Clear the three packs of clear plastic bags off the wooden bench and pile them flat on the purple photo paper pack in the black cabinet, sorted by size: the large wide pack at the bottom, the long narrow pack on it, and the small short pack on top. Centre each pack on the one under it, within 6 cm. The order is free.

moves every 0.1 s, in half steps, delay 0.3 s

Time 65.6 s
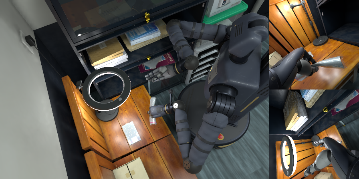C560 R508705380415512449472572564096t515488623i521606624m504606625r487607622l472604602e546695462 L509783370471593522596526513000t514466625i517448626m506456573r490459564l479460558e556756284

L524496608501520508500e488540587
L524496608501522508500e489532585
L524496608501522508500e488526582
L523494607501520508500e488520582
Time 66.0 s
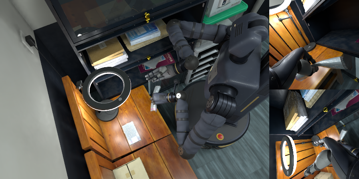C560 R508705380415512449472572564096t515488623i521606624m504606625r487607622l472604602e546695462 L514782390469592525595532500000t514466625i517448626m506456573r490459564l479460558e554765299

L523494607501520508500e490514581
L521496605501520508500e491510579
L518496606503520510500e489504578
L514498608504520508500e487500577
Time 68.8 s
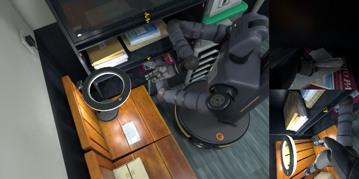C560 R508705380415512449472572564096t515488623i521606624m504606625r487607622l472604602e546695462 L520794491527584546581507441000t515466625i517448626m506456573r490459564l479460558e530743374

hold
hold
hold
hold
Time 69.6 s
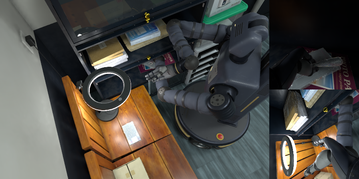C560 R508705380415512449472572564096t515488623i521606624m504606625r487607622l472604602e546695462 L520794491527584546581507441000t515466625i517448626m506456573r490459564l479460558e530743374

hold
hold
hold
hold
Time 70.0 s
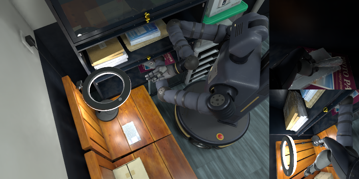C560 R508705380415512449472572564096t515488623i521606624m504606625r487607622l472604602e546695462 L520794491527584546581507441000t515466625i517448626m506456573r490459564l479460558e530743374

hold
hold
hold
hold
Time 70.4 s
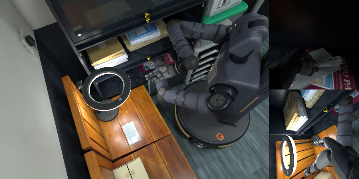C560 R508705380415512449472572564096t515488623i521606624m504606625r487607622l472604602e546695462 L520794491527584546581507441000t515466625i517448626m506456573r490459564l479460558e530743374

hold
L500502500i500501500
Lt500506501i499490502r500500501l500500501
Lt499527502i497467503m500500501
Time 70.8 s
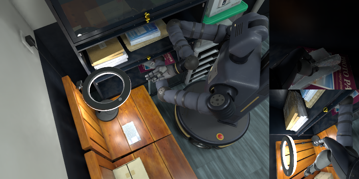C560 R508705380415512449472572564096t515488623i521606624m504606625r487607622l472604602e546695462 L520794491527584546581507441000t515466625i517449626m506456573r490459564l479460558e530743374

Lt500542499i499452499
Lt500540496i500456495m500500502r500501501
Lt500531493i501475495
hold
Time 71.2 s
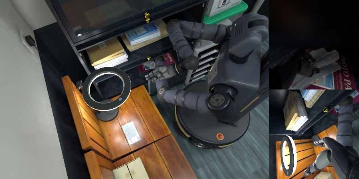C560 R508705380415512449472572564096t515488623i521606624m504606625r487607622l472604602e546695462 L520795491527584546581506441023t515481627i515428629m506456573r490459565l479460559e530743374

Lt500503499i500497499
Lt500496502
L500498500t500494502
L500494500
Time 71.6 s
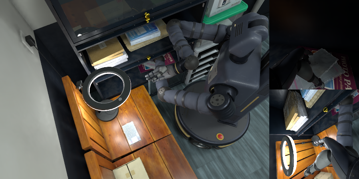C560 R508705380415512449472572564096t515488623i521606624m504606625r487607622l472604602e546695462 L520795491527584546581506441076t515517621i515396624m506456575r490460566l479460559e530743374

L500492500
L500490500
L500490500
L500488500
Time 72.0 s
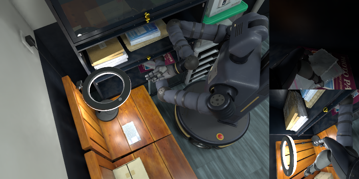C560 R508705380415512449472572564096t515488623i521606624m504606625r487607622l472604602e546695462 L520794491527584547581507441070t515512623i515396624m506456575r490460566l479460559e530743374

L500486493503500507500
L503482482506498512500
L505478465511494515500
L510472448513492519500e492532435
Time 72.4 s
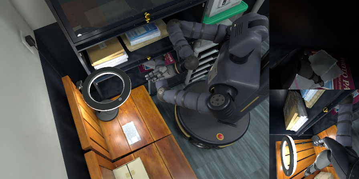C560 R508705380415512449472572564096t515488623i521606624m504606625r487607622l472604602e546695462 L520792491526584547581507441070t515511623i515396624m506456575r490460566l479460559e529742374

L510474424510488517500e492536418
L512480403508484513500e494538405
L508486391504482508500e497534400
L504488387502482504500e502526401
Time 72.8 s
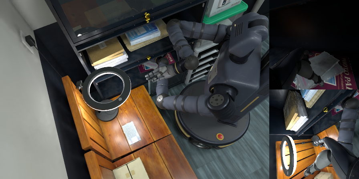C560 R508705380415512449472572564096t515488623i521606624m504606625r487607622l472604602e546695462 L521786482514583554582522446070t515511623i515396624m506456575r490460566l479460559e527747365

L494492388500480503500e505518403
L486498388500480500500e506510404
L478502389498480499500e505502406
L472504390498480496500e507496407
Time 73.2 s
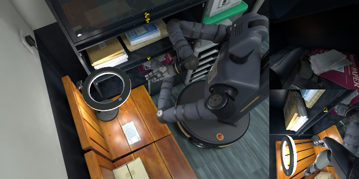C560 R508705380415512449472572564096t515488623i521606624m504606625r487607622l472604602e546695462 L521783456500581558587528460069t515511623i515396624m506456575r490460566l479460559e526755339

L467504391496480495500e509490408
L464506391496480495500e512484410
L463508393497478493500e512478413
L462508395497478493500
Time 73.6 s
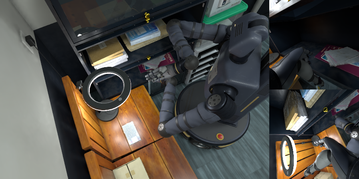C560 R508705380415512449472572564096t515488623i521606624m504606625r487607622l472604602e546695462 L515783433493582557593526473070t515511623i515396624m506456575r490460566l479460559e528754319

L461506396497480493500
L461506396497480493500e519464421
L461506396499478492500e520458423
L461506396499478492500e523454426
